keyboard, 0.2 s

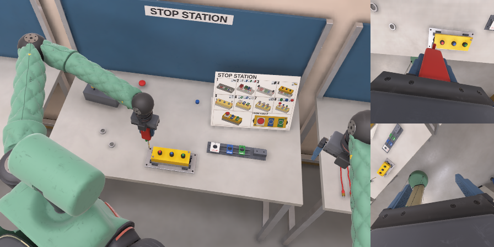R 442 875 424, 0 100 0, 80 0 -59, 110. L -148 1270 779, 0 100 0, 96 0 -28, 42. Base. Camera 1525, 1 84 54, 100 -2 0

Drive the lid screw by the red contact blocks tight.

L> d14 f14 s19 x11
